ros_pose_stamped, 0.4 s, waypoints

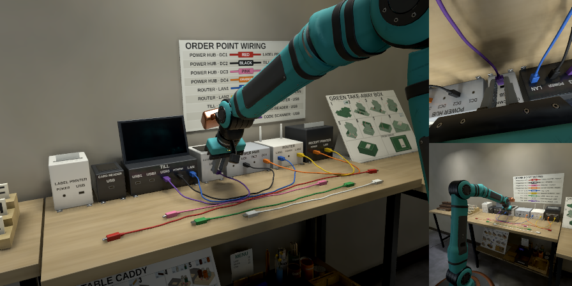R 849 75 53, 56 6 -82, -11 99 0, 16. Camera -97 413 330, 93 -32 -19, -34 -94 -5
pose: {position: {x: 0.8493, y: 0.0747, z: 0.0530}, orientation: {x: -0.054, y: 0.953, z: 0.017, w: 0.297}}
gripper: {position: 0.0156}

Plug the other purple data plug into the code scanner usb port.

pose: {position: {x: 0.8719, y: 0.0775, z: 0.0522}, orientation: {x: -0.054, y: 0.953, z: 0.018, w: 0.297}}
gripper: {position: 0.0004}
